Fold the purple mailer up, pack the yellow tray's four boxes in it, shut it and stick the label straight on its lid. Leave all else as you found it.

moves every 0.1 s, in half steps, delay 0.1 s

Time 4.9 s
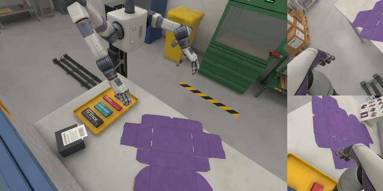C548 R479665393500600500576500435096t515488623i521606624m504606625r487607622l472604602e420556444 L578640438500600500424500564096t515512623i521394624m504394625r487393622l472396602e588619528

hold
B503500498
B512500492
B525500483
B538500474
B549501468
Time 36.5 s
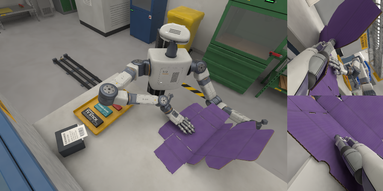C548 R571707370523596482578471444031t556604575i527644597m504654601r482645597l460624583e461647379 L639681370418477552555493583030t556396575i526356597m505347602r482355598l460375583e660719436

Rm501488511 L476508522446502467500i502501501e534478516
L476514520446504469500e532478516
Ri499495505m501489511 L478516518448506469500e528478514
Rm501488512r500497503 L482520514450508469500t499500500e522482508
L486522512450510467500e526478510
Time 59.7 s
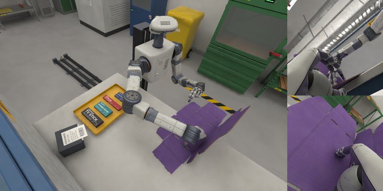C548 R583693342508600495576497565096t514486622i523606624m506605624r490540566l479539560e494645366 L598693420445531422518595525047t515485625i524423625m506422625r490460566l478461560e604738527

L504504492
hold
Rt502504501m501502502
Ri499500500
Rt502504502
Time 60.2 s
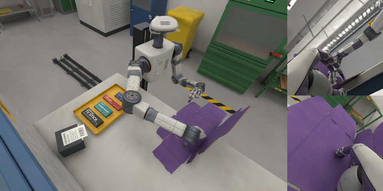C548 R583693342508600495576497565096t515487622i524606624m506606625r490540566l479539560e494645366 L598693419445531422518595525047t515485625i524423625m506422625r490460566l478461560e604738527

hold
Rm501502501 L496502484e512496496
Rt502505502 L484502464e522492488
L471500444e526488474
Rm500503501 L463500433e523488460
L459496429e505494446
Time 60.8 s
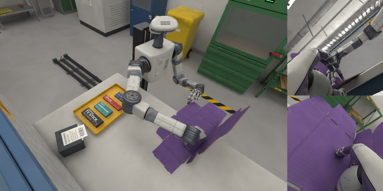C548 R583693342508600495576497565096t515487623i523606624m507606625r490540566l479539560e494645366 L595693413445531422518595525047t515485625i524423625m506422625r490460566l478461560e607737524

L459492429502498498500e493496438
Rt503504501 L471472440510494494500e519484450
L489446460520486488500e570462465
L506426472526480486500e589448463
L519422460532476484500t499497499e581434435
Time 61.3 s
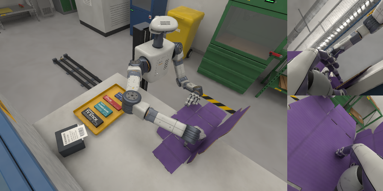C548 R582693342508600495576497565096t515488623i523606624m506606626r490540566l479539560e494645366 L586687398451539422521592533049t516487625i524423625m506422625r490460566l478461560e614732511

L535430440536472482500e577416413
L551450423538474483500t499494499e583394415
Rm501503500 L563478413538478485500t498491500e579384425
Rt502504501 L563512413540488485500t497489500e561388439
Rm503503500 L557536417540496485500t496489500e535406444
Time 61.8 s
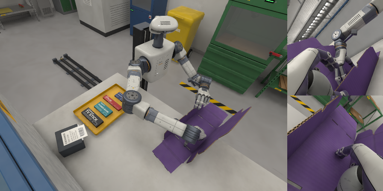C548 R583693342508600495576497565096t515488623i523606624m505607625r490540566l479539560e494645366 L596673383474568431524573564052t518489624i524423625m506422625r490460566l478461560e636709492

L543548435536498488500t495490499
Rm503502501 L529550456528500490500t494493499
Rt502504500m504502501 L518538474516500494500t493496499
Lt489497499
Rt503504501m505501501 Lt488499500
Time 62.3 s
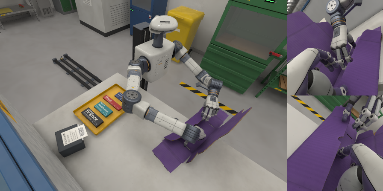C548 R583693343508600494576498565096t514488622i523606624m504608625r490540566l479539560e494645366 L605679372483586452528551582042t521480624i524423625m506422625r490460566l478461560e640692481

Rt505504501m505500501 Lt487500500
Rt504505502m506499501 Lt485501500
Lt484501500
Rm506499501 Lt484502500
Rt503505501 Lt485503500
